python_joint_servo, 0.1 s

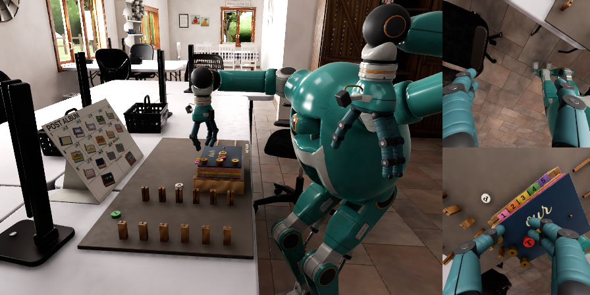R joints 101 57 -58 108 -88 100 41, 476 -128 902, -2 0 -100, -86 -52 2, 39, tips 0 -28 146, 12 28 147, -12 27 146. L joints 86 130 -42 120 -55 97 -66, 319 422 1054, 0 0 -100, 0 -100 0, 126, tips 0 75 145, 12 -74 147, -12 -74 147. Torso joints 391. Base. Camera 772 845 1275, -33 -88 -35, -94 34 1
right.servo_j([1.759, 1.001, -1.020, 1.877, -1.529, 1.749, 0.723])
right.gripper.move(0.039)
right.move_thumb(0.000, -0.028, 0.146)
right.move_index(0.012, 0.028, 0.147)
right.move_middle(-0.012, 0.027, 0.146)
left.servo_j([1.495, 2.261, -0.728, 2.090, -0.965, 1.685, -1.153])
left.gripper.move(0.126)
left.move_thumb(0.000, 0.075, 0.145)
left.move_index(0.012, -0.074, 0.147)
left.move_middle(-0.012, -0.074, 0.147)
torso.move(0.391)
base.move(0.000, 0.000, 0.000)

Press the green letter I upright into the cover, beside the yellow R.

right.servo_j([1.760, 1.000, -1.021, 1.877, -1.529, 1.749, 0.725])
right.move_thumb(0.000, -0.029, 0.146)
right.move_middle(-0.012, 0.028, 0.146)
left.servo_j([1.495, 2.262, -0.730, 2.090, -0.965, 1.684, -1.156])
base.move(0.005, 0.012, -0.009)
